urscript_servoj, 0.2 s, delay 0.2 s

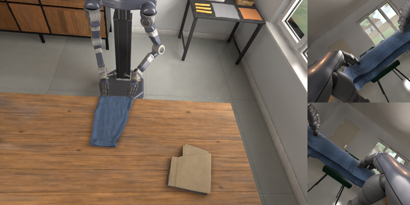R joints -24 -6 8 77 13 18 -12, 536 -86 734, 76 16 -63, 61 13 78, 96, tips 15 -13 123, 20 94 127, 4 105 125, -13 107 121, -28 105 102. L joints 76 22 -120 77 -106 -32 132, 539 92 734, 76 -16 -63, -61 13 -78, 96, tips 15 12 123, 21 -94 127, 4 -106 125, -12 -107 121, -28 -104 102. Torso joints 530. Base. Camera 1535 120 2044, -58 11 -81, 2 99 12
servoj([-0.4245, -0.1049, 0.1449, 1.3437, 0.2316, 0.3085, -0.2068]) # right
rq_move(0) # right
set_thumb([0.015, -0.013, 0.123]) # right
set_index([0.020, 0.094, 0.127]) # right
set_middle([0.004, 0.105, 0.125]) # right
set_ring([-0.013, 0.107, 0.121]) # right
set_little([-0.028, 0.105, 0.102]) # right
servoj([1.3312, 0.3815, -2.0918, 1.3472, -1.8556, -0.5628, 2.3034]) # left
rq_move(0) # left
set_thumb([0.015, 0.012, 0.123]) # left
set_index([0.021, -0.094, 0.127]) # left
set_middle([0.004, -0.106, 0.125]) # left
set_ring([-0.012, -0.107, 0.121]) # left
set_little([-0.028, -0.104, 0.102]) # left
set_torso([0.530])
set_base([0.000, 0.000, 0.0000])

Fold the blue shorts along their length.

servoj([-0.4424, -0.0438, 0.1670, 1.1701, 0.1355, 0.6160, -0.1179]) # right
set_thumb([0.015, -0.012, 0.123]) # right
set_index([0.021, 0.105, 0.125]) # right
set_middle([0.004, 0.106, 0.125]) # right
set_ring([-0.013, 0.106, 0.121]) # right
set_little([-0.028, 0.104, 0.102]) # right
servoj([1.1128, 0.3990, -1.9970, 1.1733, -2.0357, -0.8378, 2.5514]) # left
set_index([0.020, -0.103, 0.125]) # left
set_middle([0.004, -0.106, 0.126]) # left
set_little([-0.028, -0.105, 0.102]) # left
set_base([0.000, 0.000, 0.0001])
